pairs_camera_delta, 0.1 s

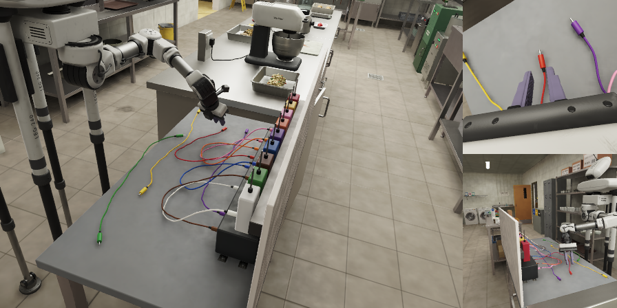R -50 -138 1411, 23 45 86, 83 38 -42, 23. Base. Camera 717, 9 -83 -55

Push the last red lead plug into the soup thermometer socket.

position x=+1 y=+1 z=+2 | base forward=+0 left=+0 turn_left=+0.0
